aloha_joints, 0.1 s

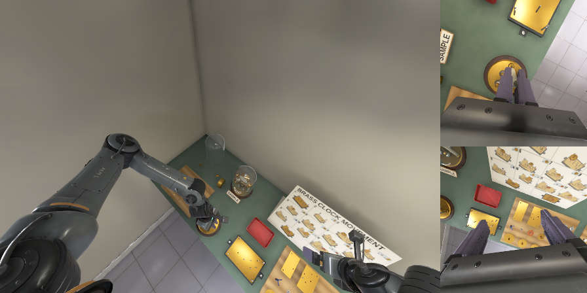R joints 89 62 -101 129 -70 -19 -46, 404 -248 347, 24 9 -97, 35 -94 0, 94. L joints 65 44 -113 114 -42 -26 -119, 306 133 153, 2 -26 -97, -100 -8 0, 11. Torso joints 742. Base. Camera 221 40 966, 49 32 -81, 55 -84 0
[1.131, 0.776, -1.972, 1.991, -0.739, -0.447, -2.073, 0.12, 1.545, 1.087, -1.764, 2.260, -1.219, -0.332, -0.808, 1.00, 0.742, 0.000, 0.000, 0.000]

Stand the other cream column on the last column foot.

[1.072, 0.746, -1.988, 1.902, -0.663, -0.445, -2.145, 0.00, 1.545, 1.088, -1.764, 2.259, -1.218, -0.332, -0.809, 1.00, 0.742, 0.000, 0.000, 0.000]
